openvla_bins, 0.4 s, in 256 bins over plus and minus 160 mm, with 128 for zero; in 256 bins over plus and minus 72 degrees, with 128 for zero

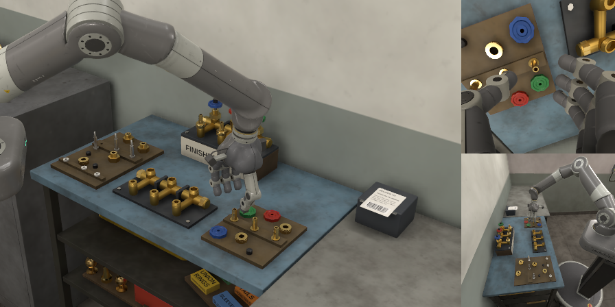R 13 102 1528, -11 80 59, -52 -55 66, 56, tips 0 -43 176, 30 36 178, 0 36 178, -30 36 178. Base. Camera 917, 2 -88 -48

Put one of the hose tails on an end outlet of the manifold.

128 129 129 128 128 128 80 128 134 128 128 125 128 128 125 128 128 125 128 128 128 128
